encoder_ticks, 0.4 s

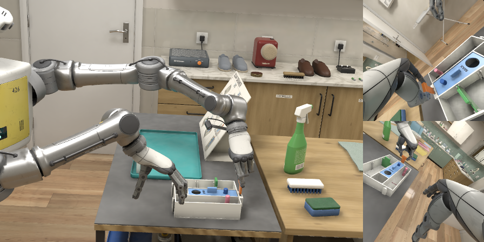R joints 73 43 -48 85 -118 75 -149, 711 -63 134, 2 1 -100, 93 37 2, 104, tips 9 -10 133, 25 112 135, 7 113 135, -11 113 131. L joints 89 45 -86 57 118 -46 -43, 861 210 99, 19 7 -98, -48 88 -3, 13, tips 15 -30 133, 16 -71 135, 7 -48 67, -11 -47 60. Torso joints 645. Base. Camera 1211 -1119 760, -37 87 -33, 91 41 6
2884,2535,1497,3015,704,2899,349,104,9,-10,133,25,112,135,7,113,135,-11,113,131,3065,2556,1069,2696,3393,1522,1558,13,15,-30,133,16,-71,135,7,-48,67,-11,-47,60,645,0,0,2048

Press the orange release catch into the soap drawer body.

2884,2535,1497,3015,703,2899,349,104,9,-10,133,25,112,135,7,113,135,-11,113,131,3063,2540,1080,2666,3396,1496,1534,0,18,-71,114,24,-28,113,7,-48,68,-11,-46,60,645,0,0,2048
